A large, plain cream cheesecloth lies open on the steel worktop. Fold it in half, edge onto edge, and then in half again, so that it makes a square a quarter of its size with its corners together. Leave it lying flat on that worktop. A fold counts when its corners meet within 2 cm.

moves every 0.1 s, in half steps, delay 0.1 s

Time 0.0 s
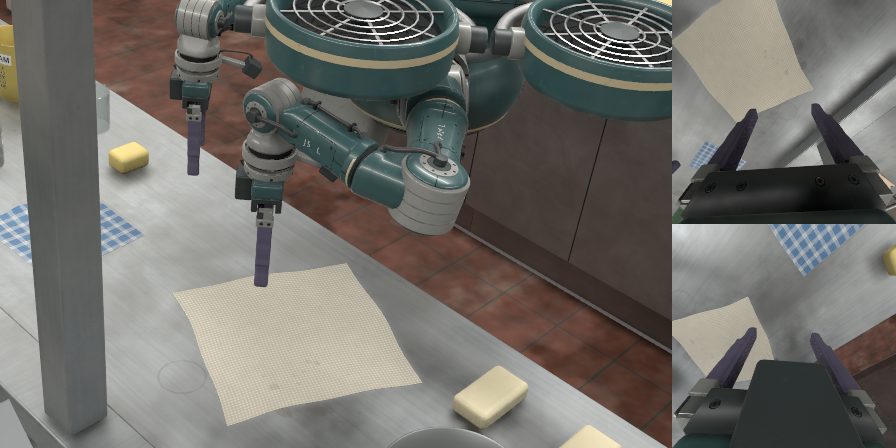C534 R463718614500600500499500600080e485668664 L492712540500600500501500400080e539660511

hold
R500496500 L500496500
R500484500e500484500 L500484500e500484500
R500470500e500468500 L500470500e500470500
R500458500e500458500 L500458500e500458500
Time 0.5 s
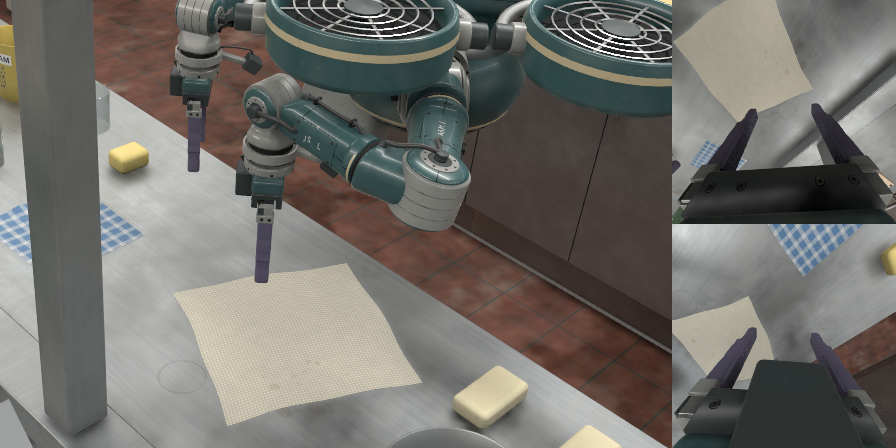C534 R463714614500600500499500600080e485665664 L492708540500600500501500400080e539657511

R500450500e500452500 L500448500e500450500
R500446500e500450498 L500446500e500448500
R500448500e500452498 L500450500e500450500
R500454500e500454500 L500454500e500454500
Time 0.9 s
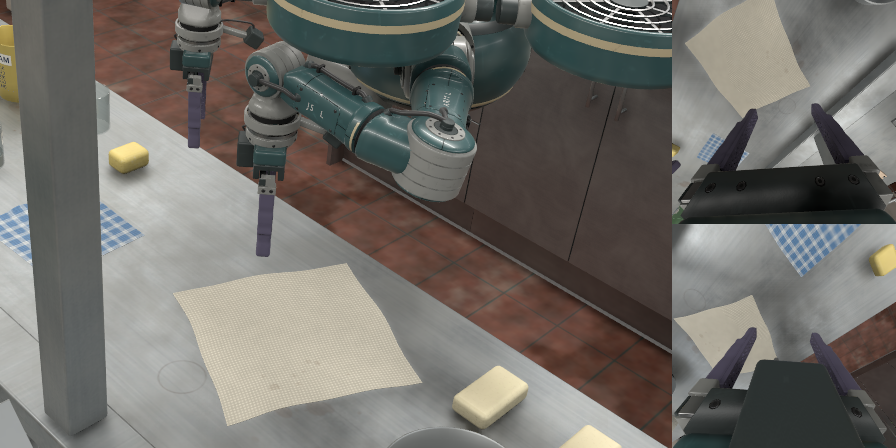C534 R463703614500600500499500600080e485655664 L492697540500600500501500400080e539646511

R500458500e500456500 L500458500e500458500
R500458500e500456500 L500456500e500456500
R500460500e500458500 L500460500e500458500
R500460500e500460500 L500460500e500460500
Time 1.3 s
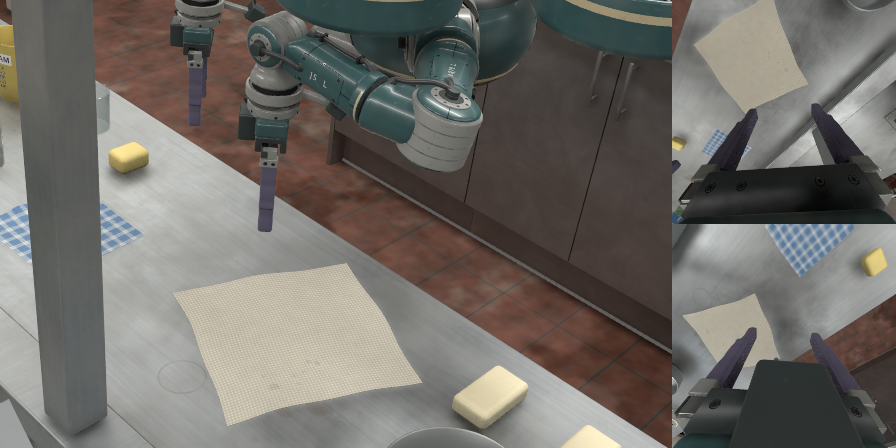C534 R463694614500600500499500600080e485645664 L492688540500600500501500400080e539636511

R500462500e500462500 L500464500e500462500
R500472500e500466500 L500472500e500468500
R500486500 L500486500e500480502
hold
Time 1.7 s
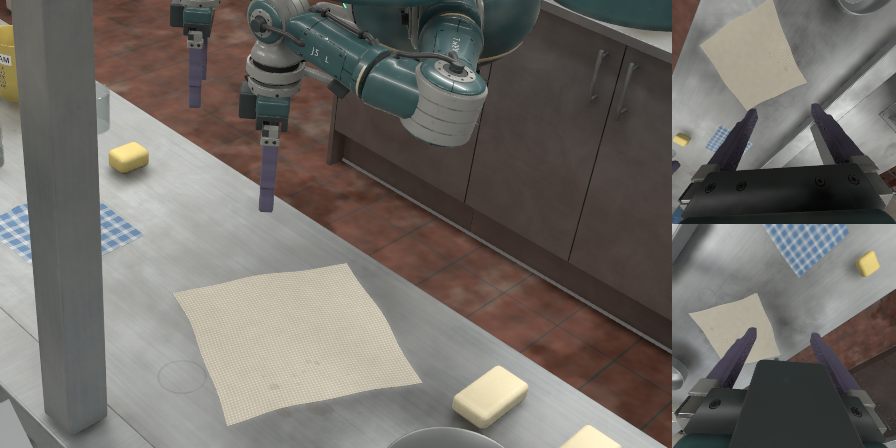C534 R463688614500600500499500600080e485638664 L492682540500600500501500400080e539630511

hold
hold
hold
R511516493500512498492 L502522496500512500492
R521538486501524494500e503510494 L503548492500524502500
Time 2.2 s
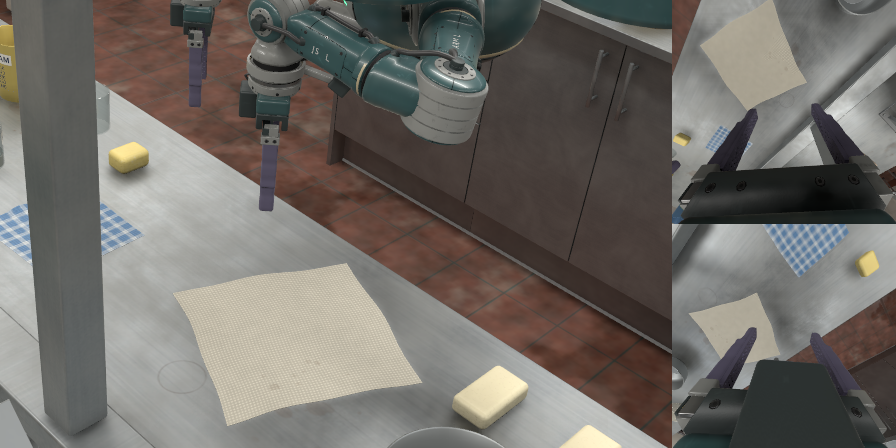C534 R463688614500600500500500600080e485639664 L492682540500600500500500400080e539632511

R532554481499534490500 L505568488500534502500
R536562479497540490500 L505580486500540502500
R540570475497546490500 L509590485500544502500
R542576474495548488500 L511594485500548502500
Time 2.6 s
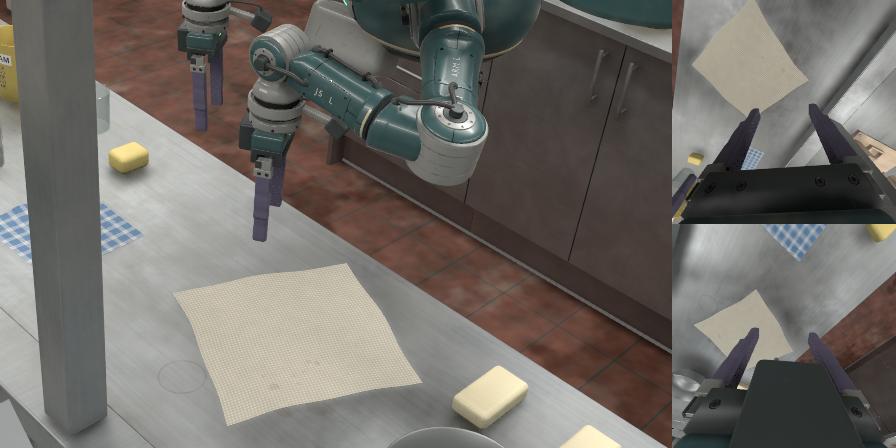C534 R470700610507600498527500596072e487646662 L493698538499600501473501404072e544648514

R544576474493548487500 L519590488500550502500
R544576474493548489500 L527588490500550502500
R544578474493550491500 L537586495500550502500
R545576472491550491500 L542580498498550500500
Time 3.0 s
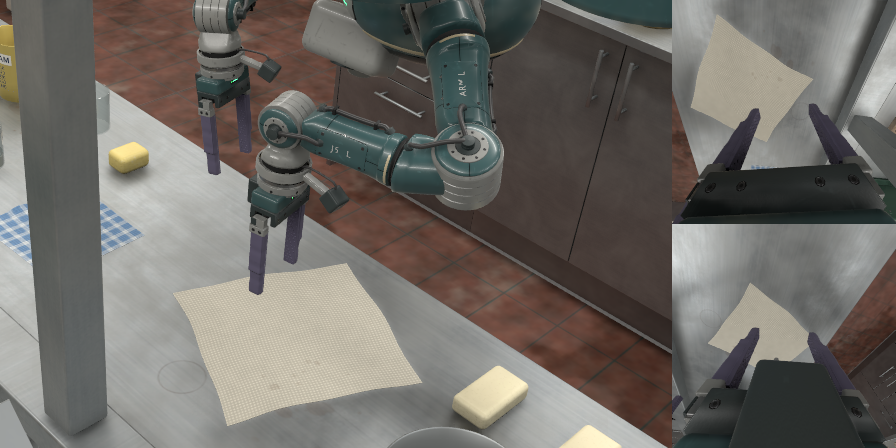C534 R479717604513599490559500581072e491657662 L498718535499600502441501420072e553654516

R544576474491548491500 L550576500498550500500
R542578474491548491500 L558578503498548500500
R540580475491546493500 L558578505498546500500
R536582477490542495500 L554578505498542500500
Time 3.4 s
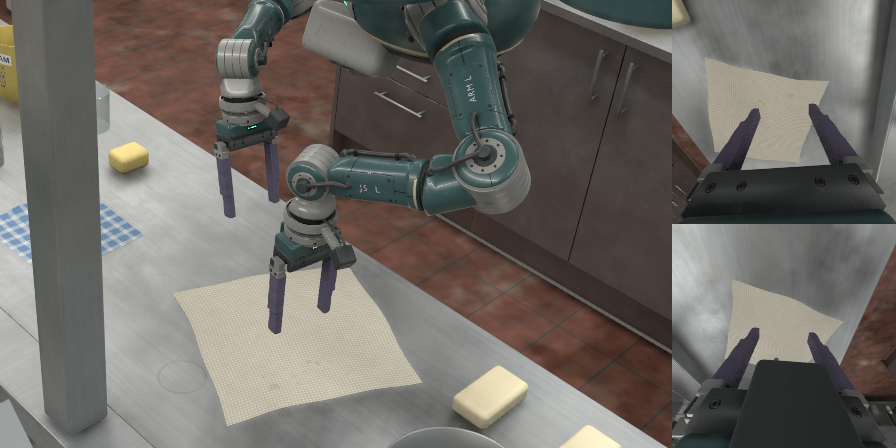C534 R489734598514597479584499554072e498668663 L509735535499600501416500446072e560656519

R527578484492532497500 L540574501498530500500
R517568491494518499500 L524568502498518500500
R506556497496508500500 L508556503
R502542498 L502542500500502500500
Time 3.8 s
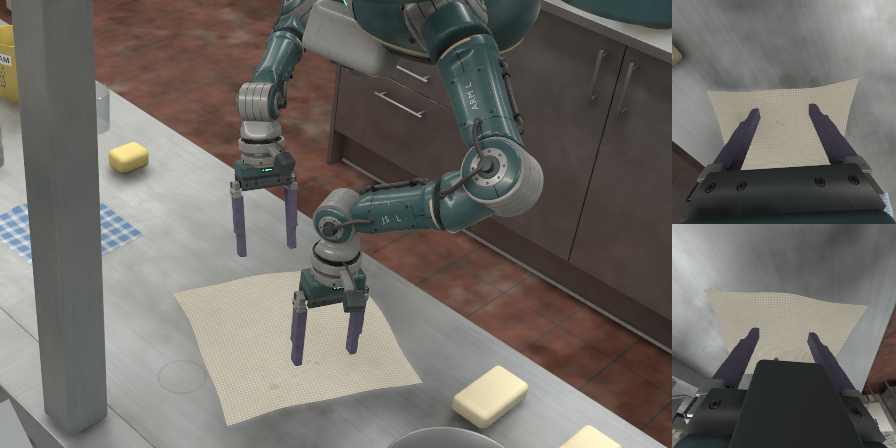C534 R494750595511595472593500537072e505675661 L517750536500600500407500463072e561661522

R498522500 L500522500
L500506500
hold
hold
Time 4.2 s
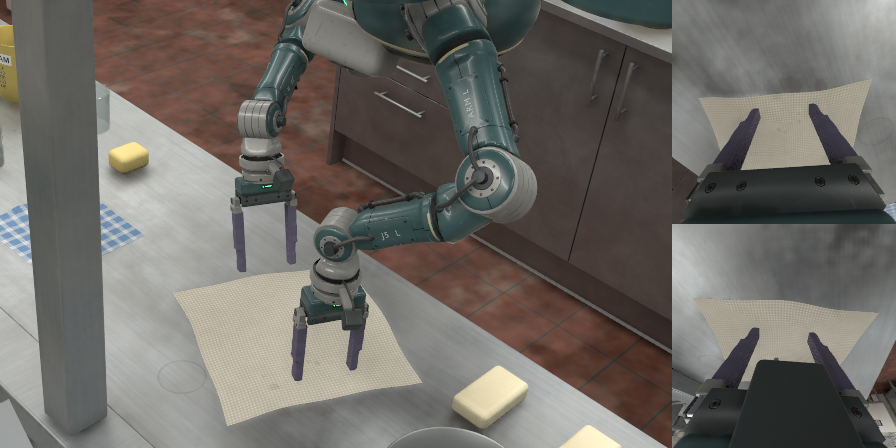C534 R494754595511595471593500536072e506675660 L517755536500600500407500464072e561663523

R500500500
hold
R500506504 L500506500
R499518512 L500518502
R500528518500502500500 L502528504500502500500
R501532514 L502532504
